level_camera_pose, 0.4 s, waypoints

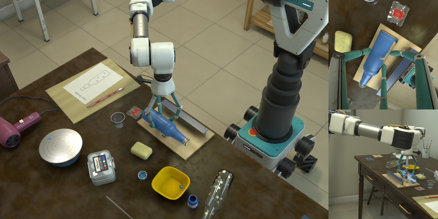R -38 1039 900, -4 100 -3, 71 5 70, 57, tips 0 -47 200, 26 15 198, -23 16 199. Camera 1087, -2 74 67, 100 3 0
R491760475496600497571505570057t500500500i500500500m500500500

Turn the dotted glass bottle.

R491759474519596520568472567042t500514498i498493499m507485497
